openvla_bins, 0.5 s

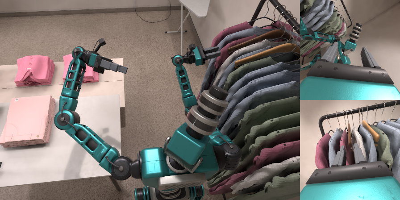R 351 -254 1014, 97 -21 -12, 10 81 -58, 28. L -126 -130 810, 89 35 -30, -33 3 -94, 72. Camera 1253, 2 -57 -82

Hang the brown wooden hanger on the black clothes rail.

101 133 130 128 128 128 75 128 128 128 128 128 128 197
